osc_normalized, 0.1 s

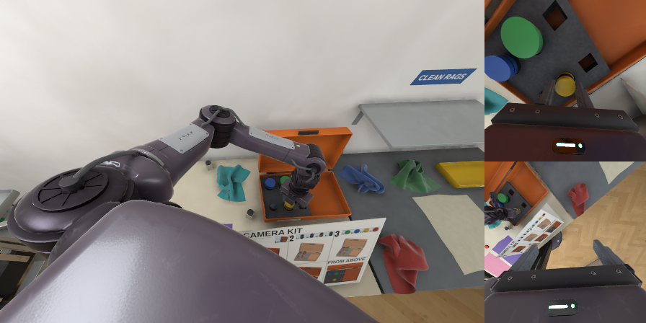R 379 -346 537, 0 0 -100, 0 -100 0, 110. L 441 -2 71, 1 -2 -100, -17 -99 2, 39. Base. Head 32 54. Camera 116 34 733, 49 31 -81, 52 -85 0

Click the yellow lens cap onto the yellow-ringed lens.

[0.000, 0.000, 0.000, 0.000, 0.000, 0.000, -1.00, 0.002, -0.001, 0.000, 0.000, 0.000, 0.000, 0.53, 0.000, 0.000, 0.000, 0.000, 0.000]
